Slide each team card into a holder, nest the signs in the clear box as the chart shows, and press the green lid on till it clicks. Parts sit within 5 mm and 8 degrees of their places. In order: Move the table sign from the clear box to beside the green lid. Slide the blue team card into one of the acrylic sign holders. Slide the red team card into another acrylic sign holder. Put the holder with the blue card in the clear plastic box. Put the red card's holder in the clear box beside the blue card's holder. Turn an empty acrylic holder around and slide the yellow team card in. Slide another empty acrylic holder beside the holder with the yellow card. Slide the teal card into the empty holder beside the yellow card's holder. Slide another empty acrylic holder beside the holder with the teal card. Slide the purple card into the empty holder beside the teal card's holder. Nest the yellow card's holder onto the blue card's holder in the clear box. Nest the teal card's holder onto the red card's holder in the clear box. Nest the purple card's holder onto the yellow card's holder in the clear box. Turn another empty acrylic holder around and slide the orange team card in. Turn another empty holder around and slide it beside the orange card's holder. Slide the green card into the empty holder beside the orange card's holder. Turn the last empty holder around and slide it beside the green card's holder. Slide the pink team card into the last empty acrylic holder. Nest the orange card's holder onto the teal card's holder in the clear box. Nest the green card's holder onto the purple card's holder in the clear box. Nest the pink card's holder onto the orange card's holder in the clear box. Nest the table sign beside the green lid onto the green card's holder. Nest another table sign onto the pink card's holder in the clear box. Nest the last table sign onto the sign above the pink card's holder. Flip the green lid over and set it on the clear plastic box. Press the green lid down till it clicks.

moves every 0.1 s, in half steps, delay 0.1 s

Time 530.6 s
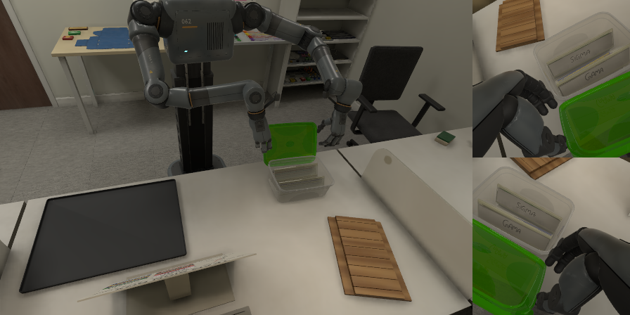C542 R539663453513588546523543412041t517518623i526576624m506575625r487540567e437621463 L602662467467588534480458588043t517483624i526424625m506424624r485424621e590590557

hold
hold
R513490483496502499500 L492496475498500501500
R517484459492504498500t509502501 L497490451492500500500
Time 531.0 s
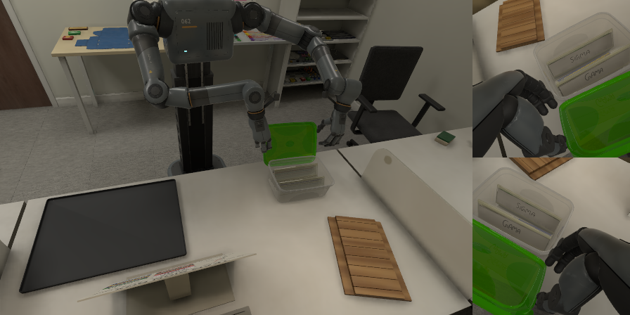C542 R539663452513588546523542412041t517518623i526576624m506575625r487540567e437620462 L602662466467588534480458588042t517483624i526424625m506424624r485424621e590591556

R520482443491504495500 L501486438490500497500
R521482439489502495500 L501488436488500497500
R521484439485502496500 L501488436484498498500t509497500
R522484444481504495500 L501490438480498497500
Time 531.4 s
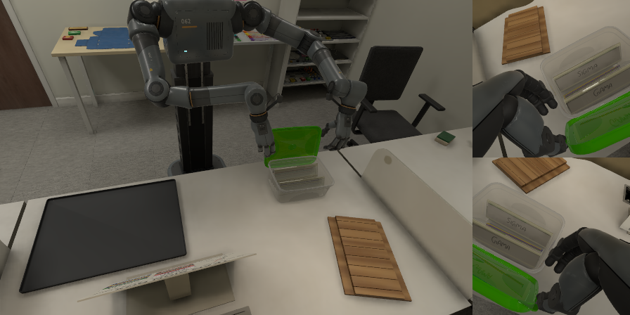C542 R542659439515591539523535409042t517517624i526576624m506575625r487540567e440616460 L604659454469591528480465592043t518483624i526424625m506424624r485424621e589594547

R520486450479504492500t509503499 L500492446479500494500
R519490455477502492500 L499494452477500494500e496506491
R517492459477502494500 L498496456476498496500t508497500
R519494462477502494500 L499498458476498496500
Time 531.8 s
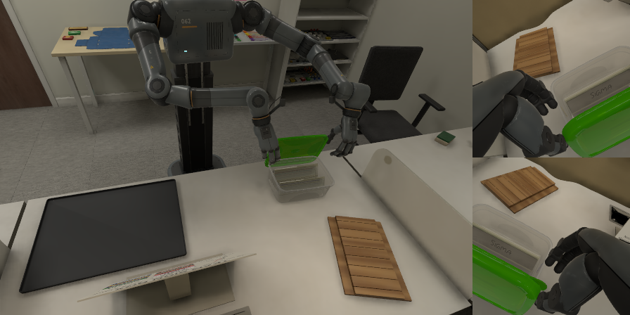C542 R544658427518595524524520405042t517518624i526576624m506575625r487540567e441613458 L607658442473595514479480596042t518482624i526424625m506424624r485424621e588596544

R518496465479502492500 L499500460476498496500
R517498467479500492500e505492495 L499502458478498496500t507498500
R518500465477502492500e505492495 L499504458478500496500
R517506467479502492500 L499508458479500494500t507499500
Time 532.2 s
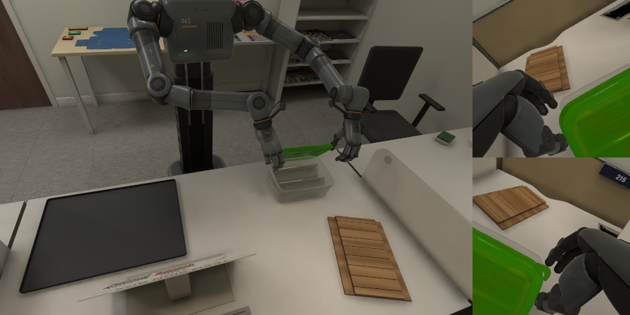C542 R546658418522597509524504403042t517518623i526576624m506575625r487540567e441612457 L609658434476597498478496598041t518482624i526424625m506424624r485424621e586599542

R515512469479502492500t508503500 L499514458478498496500
R515516469481502495500 L499518460478498496500
R515516475483500495500 L497518466482498497500t506499500
R515514481485500494500t507502500 L497518472484500498500
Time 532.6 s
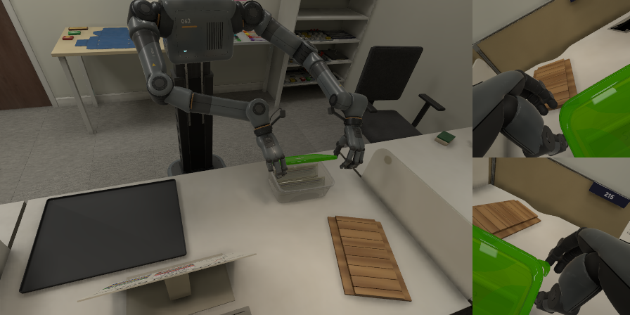C542 R548661409524597495524489403041t518519623i526576624m506575625r487540567e443612458 L610661426480597484478511597042t518482624i526424625m506424624r485424621e584604539

R513514485487500494500 L496514476486500498500
R511514489489502495500t506501500 L496516478488498497500
R510518492491502495500 L495520482488498497500t506498500
R510524494491500495500 L494528486490500499500
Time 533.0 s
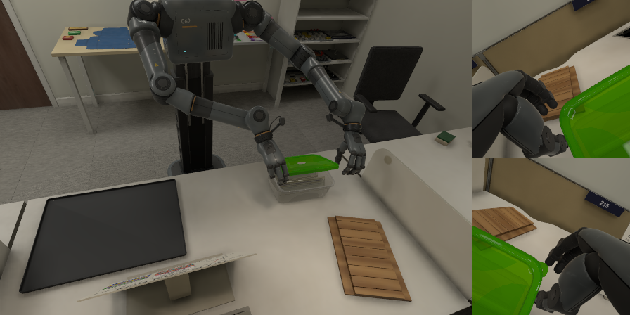C542 R549664405527595486523480405041t518518624i526576624m506575625r487540567e444613459 L612664421482595476479520596042t518483624i526424625m506424624r485424621e581607537

R509528496489500495500 L493532488490500499500t505497500
R509528498491500495500t505501500 L493528488490498499500
R508516502495500496500 L492518492
hold
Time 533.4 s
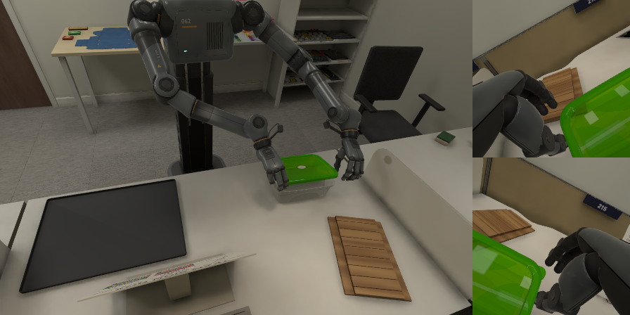C542 R550670403528594480523473407041t518518624i526576624m506575625r487540567e446615462 L612670419483594469479527594041t517482624i526424625m506424624r485424621e579610535

R507498504t504501500 L491500495498500501500
hold
hold
R510500503499500498500 L492502492498500499500t505499499
